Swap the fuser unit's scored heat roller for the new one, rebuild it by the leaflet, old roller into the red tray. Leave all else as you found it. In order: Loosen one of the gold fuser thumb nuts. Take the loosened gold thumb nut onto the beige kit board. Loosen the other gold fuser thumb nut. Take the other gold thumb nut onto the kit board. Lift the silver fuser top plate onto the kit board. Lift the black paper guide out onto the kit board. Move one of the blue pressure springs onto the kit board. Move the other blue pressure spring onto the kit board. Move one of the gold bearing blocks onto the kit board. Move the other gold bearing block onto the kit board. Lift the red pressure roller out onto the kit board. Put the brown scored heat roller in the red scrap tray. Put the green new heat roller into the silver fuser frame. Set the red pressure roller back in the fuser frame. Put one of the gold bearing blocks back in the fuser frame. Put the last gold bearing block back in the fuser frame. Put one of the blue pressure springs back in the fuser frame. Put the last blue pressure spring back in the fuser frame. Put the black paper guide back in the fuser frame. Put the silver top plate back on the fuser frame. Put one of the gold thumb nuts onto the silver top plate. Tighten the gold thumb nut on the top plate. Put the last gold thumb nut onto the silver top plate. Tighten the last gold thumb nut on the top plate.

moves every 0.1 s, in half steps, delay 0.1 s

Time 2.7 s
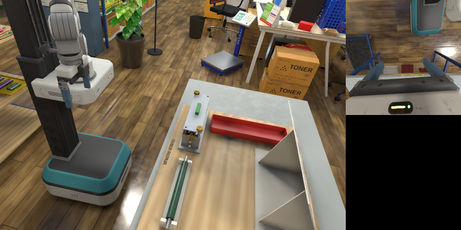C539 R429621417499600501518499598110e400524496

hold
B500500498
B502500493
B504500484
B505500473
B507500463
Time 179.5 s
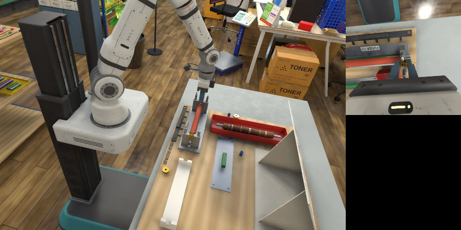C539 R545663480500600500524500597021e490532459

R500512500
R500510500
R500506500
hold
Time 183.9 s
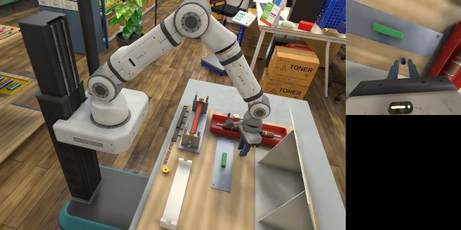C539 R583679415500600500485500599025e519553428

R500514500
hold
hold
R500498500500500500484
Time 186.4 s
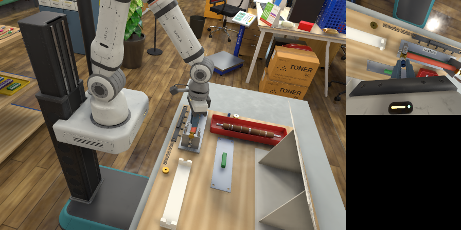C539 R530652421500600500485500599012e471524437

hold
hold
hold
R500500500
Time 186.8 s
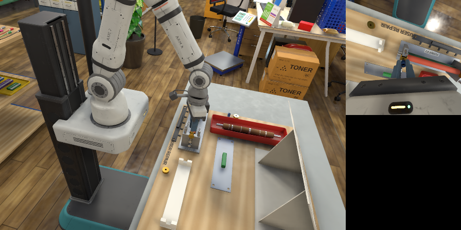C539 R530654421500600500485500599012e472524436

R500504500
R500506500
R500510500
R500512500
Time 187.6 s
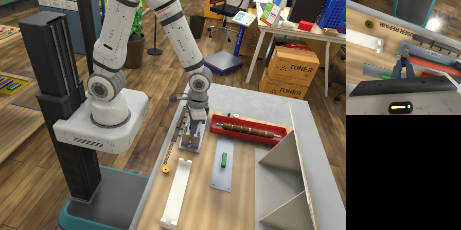C539 R530658421500600500485500599012e476525435

R500512500
R500510500
R500500500
hold
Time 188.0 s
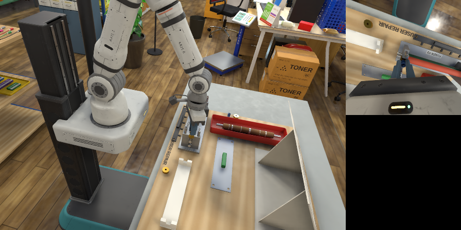C539 R530659421500600500485500599012e477525435

R500500500
hold
hold
hold
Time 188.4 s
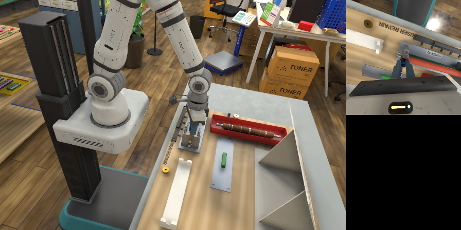C539 R530659421500600500485500599012e477525435

R500500500500500500513
hold
hold
hold
R499498499
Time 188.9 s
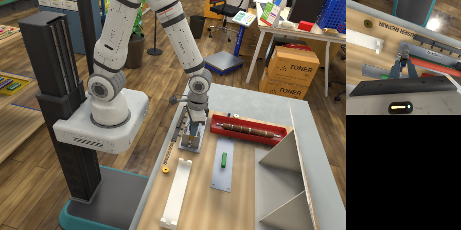C539 R530659421500600500485500599025e477525435

R497484500
R499466501
R502444504
R507432507
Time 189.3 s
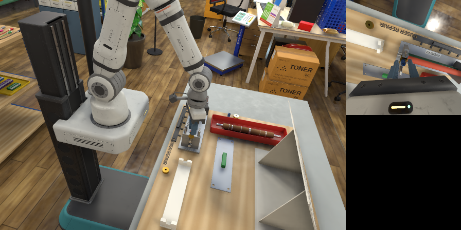C539 R530656421500600500485500599025e474524436

R522442523
R540464543
R557492562
R567510574
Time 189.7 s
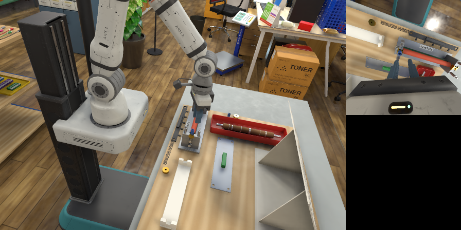C539 R536644428500600500485500599025e469523440

R572524578
R572532578
R569538576
R567542574
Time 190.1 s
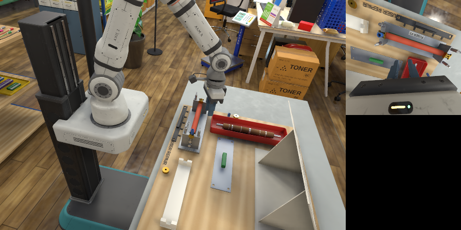C539 R549649441500600499485501599025e481526443

R567544574
R569546576
R567546574
R567548571
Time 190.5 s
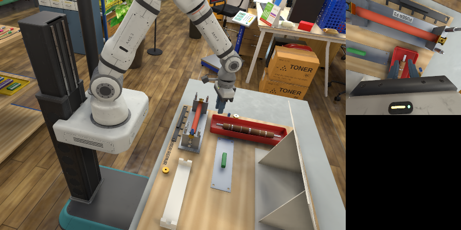C539 R565659459500600499485501599025e500536451

R566550570
R564550569
R553542558
R538530541
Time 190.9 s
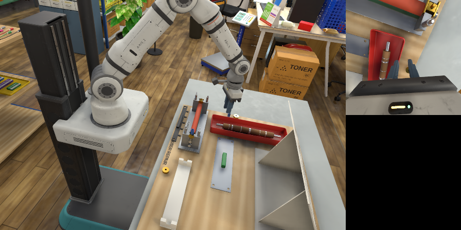C539 R577668472500600499485501599025e511545457

R521516522
hold
hold
hold
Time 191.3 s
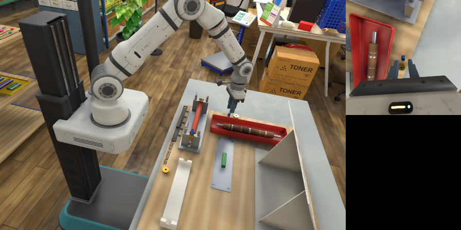C539 R582672477500600499485501599025e515550460

hold
R499516499
R499532499
R499540499
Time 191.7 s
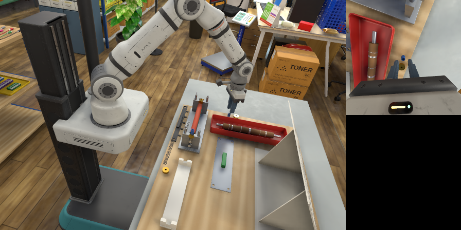C539 R582673477500600500485500599025e516550460

R500536500
R500524500
R500512500
hold
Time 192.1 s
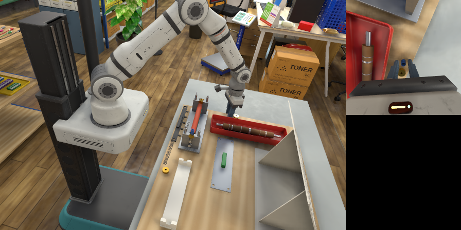C539 R582680477500600500485500599025e519554461

hold
R500500500501500501484
hold
hold
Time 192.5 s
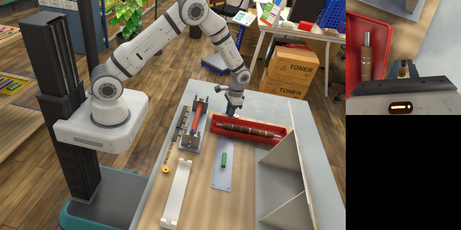C539 R582681477500600500485500599024e520554461

hold
hold
hold
R500496500
R500480500
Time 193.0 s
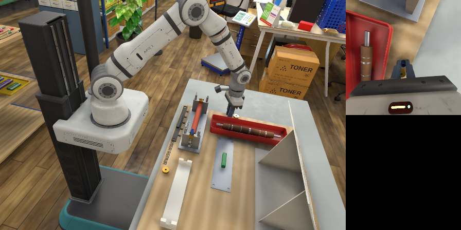C539 R582681477500600500485500599012e520554461

R497460500
R486432500
R470412502
R451406503
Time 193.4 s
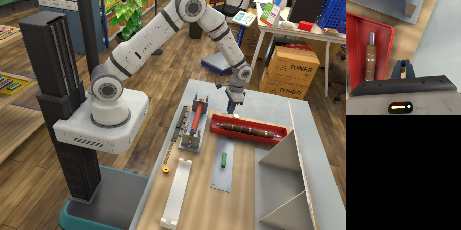C539 R580670477500600500485500599012e512546460

R434414504
R418426505
R410438506
R403452507
